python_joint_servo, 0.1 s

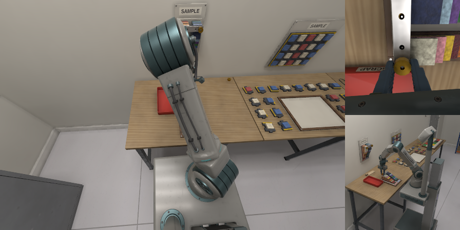R joints -40 34 -46 115 35 46 60, 508 32 100, 0 1 -100, -100 -6 0, 25. Torso joints 496. Base. Head -5 56. Camera -6 144 695, 56 -5 -83, -9 -100 0
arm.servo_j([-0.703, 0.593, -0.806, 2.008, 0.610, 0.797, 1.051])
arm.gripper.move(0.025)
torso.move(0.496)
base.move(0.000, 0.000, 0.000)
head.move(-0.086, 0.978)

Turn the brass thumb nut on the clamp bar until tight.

arm.servo_j([-0.790, 0.653, -0.931, 2.006, 0.709, 0.844, 1.476])
arm.gripper.move(0.000)
